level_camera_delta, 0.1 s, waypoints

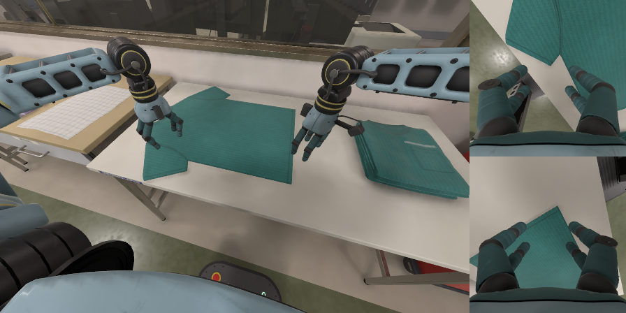R 218 344 325, 0 100 -1, -72 0 -70, 62, tips 19 -39 131, 19 39 131, -19 39 131, -19 -39 131. L -221 341 369, 0 100 0, 72 0 70, 61, tips 19 39 131, 19 -38 131, -19 -38 131, -19 38 131. Base. Head 15 50. Camera 508, 0 77 64, 100 0 0

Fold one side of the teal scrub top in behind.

R488537501501485500489t500505500i500496500m500496500r500504500 L468539491500485500491t500496500i500504500m500504500r500496500 B500500500 E499500
